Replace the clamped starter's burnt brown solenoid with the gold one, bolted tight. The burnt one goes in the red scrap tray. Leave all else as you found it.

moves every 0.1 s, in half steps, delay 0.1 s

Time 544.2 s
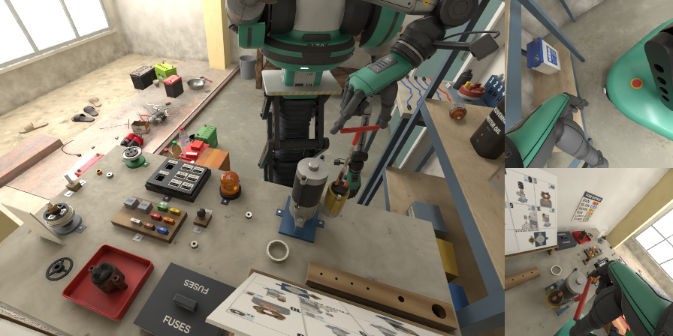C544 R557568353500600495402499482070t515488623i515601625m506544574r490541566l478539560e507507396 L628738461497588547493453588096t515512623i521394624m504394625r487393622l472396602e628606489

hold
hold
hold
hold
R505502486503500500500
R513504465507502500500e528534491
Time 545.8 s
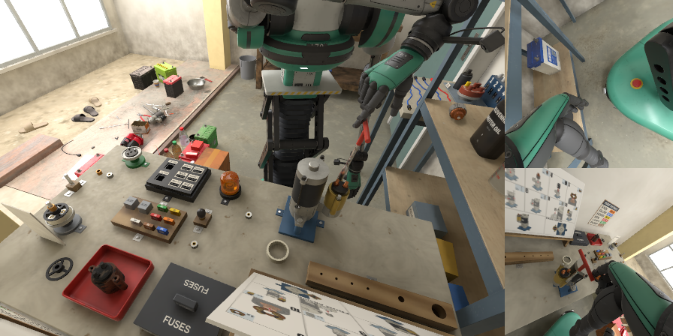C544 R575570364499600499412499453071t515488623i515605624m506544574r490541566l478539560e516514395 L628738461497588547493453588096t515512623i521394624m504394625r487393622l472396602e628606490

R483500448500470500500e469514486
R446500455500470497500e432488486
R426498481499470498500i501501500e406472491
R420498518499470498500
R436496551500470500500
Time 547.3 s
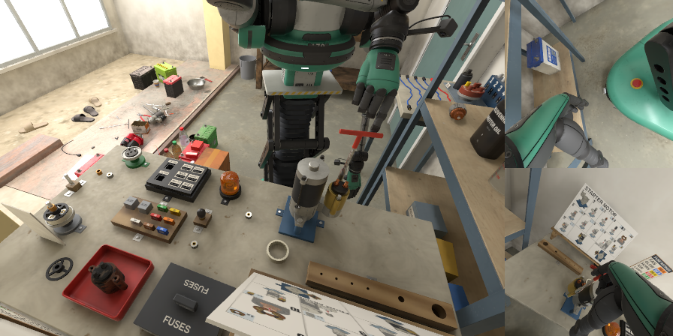C544 R566570361499600500476500403071t515488623i515604624m506544574r490541566l478539560e484513393 L628738461497588547493453588096t515512623i521394624m504394625r487393622l472396602e628605489

R416498508500472500500
R429500539500472500500
R456500561500470500500i499503499e424500532
R491500567500470500500i499503499
R525500556501470502500i499503499
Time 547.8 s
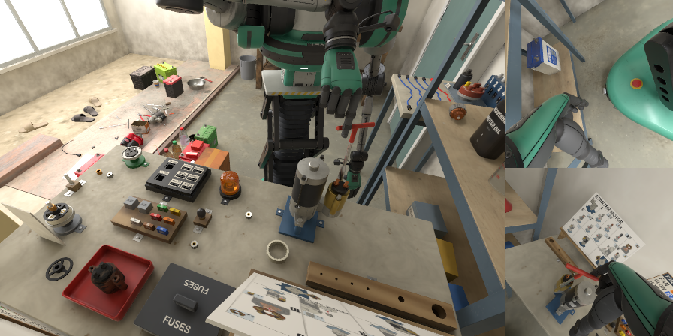C544 R549571369500600500504500400071t515488623i515605624m506544574r490541566l478539560e462515400 L628738461497588547493453588096t515512623i521394624m504394625r487393622l472396602e628606489

R547500525501470502500
R554500489500470500500
R540500457500472500500
R513498435500472500500i501499500e493514498
R478498429499470498500e466518511
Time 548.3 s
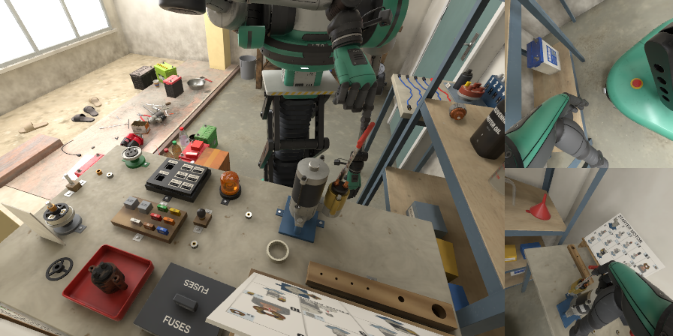C544 R559571368499600500531501405072t515488623i514607623m506544574r490541566l478539560e465517398 L628738461497588547493453588096t515512623i521394624m504394625r487393622l472396602e628606489

R444498437499470498500
R422500464499470498500
R415500497497472500500i500505498
R432500529498472501500i500506498
R460500553500470500500i500506498
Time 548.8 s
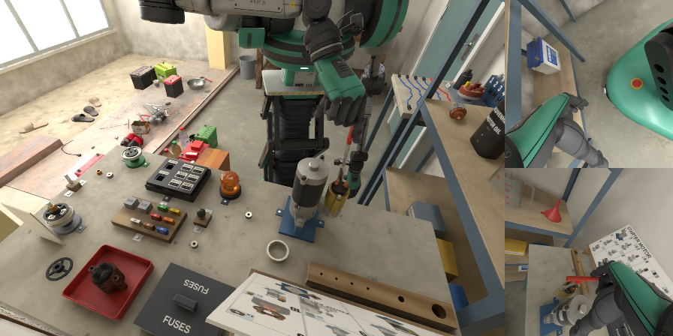C544 R543571359500600499556500417070t515488623i516603625m506544574r490541566l478539560e446524408 L628738461497588547493453588096t515512623i521394624m504394625r487393622l472396602e628606489

R495500556500470500500i500505498
R528500544501470502500e502496499
R550500517501470502500e529490475
R560500483501470502500e545494461
R547500449500470500500i500502499e545504461
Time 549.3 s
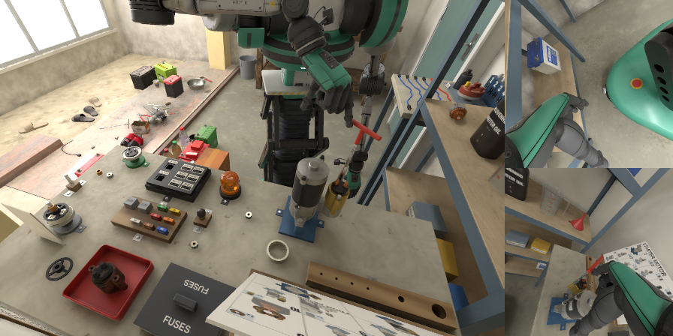C544 R547571369499600500577500436072t515488623i515605624m506544574r490541566l478539560e448524406 L628738461497588547493453588096t515512623i521394624m504394625r487393622l472396602e628606490

R520498424500472500500
R485500421499472498500
R451502429499470498500
R429500456499470498500i499505498
R424500492498470501500i499505498
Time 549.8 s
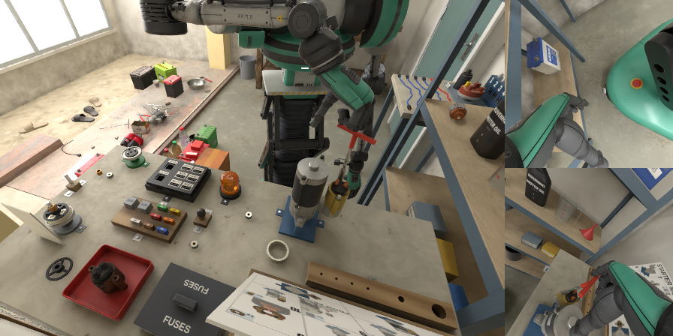C544 R546571351500600500592500460071t515488623i516604624m506544574r490541566l478539560e450530403 L628738461497588547493453588096t515512623i521394624m504394625r487393622l472396602e628606489

R440500523498470501500i499505498
R468500547500470500500
R504500552500470500500i500501500e489502508
R539500541501470502500i501498501e515494484
R560500513501470502500i501497501
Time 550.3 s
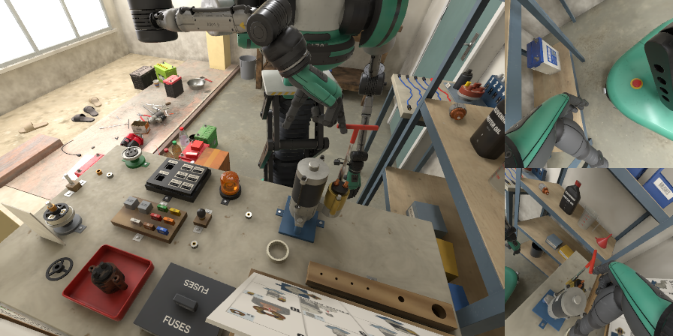C544 R537571359500600500599500487073t515488623i514609622m506544574r490541566l478539560e446532407 L628738461497588547493453588096t515512623i521394624m504394625r487393622l472396602e628605489

R569502478501470502500
R556502448500472500500i500499500
R530500424500472500500
R497500420500470500500i500501500
R464500429498470501500e546502481
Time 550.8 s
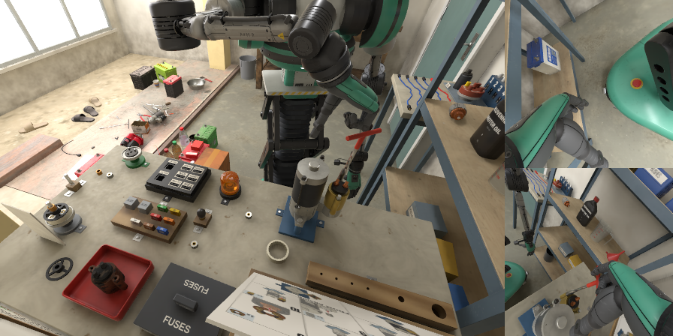C544 R550571348500600501599500515071t515488623i515605624m506544574r490541566l478539560e465534394 L628738461497588547493453588096t515512623i521394624m504394625r487393622l472396602e628606489

R442502456497472500500
R434500490497472500500
R450500523498470501500
R479498546500470503500
R498500544501478502500
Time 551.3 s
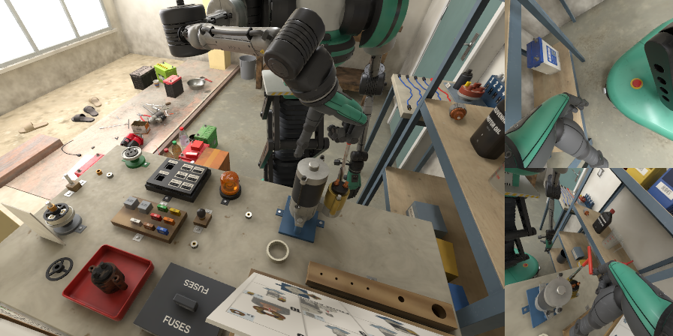C544 R537571344500600500591500541072t515488623i515607623m506544574r490541566l478539560e464535394 L628738461497588547493453588096t515512623i521394624m504394625r487393622l472396602e628606489

R504500525i500499501
R496492501500496500500
R482480486i501500500
R495470486e510480497
R528466501
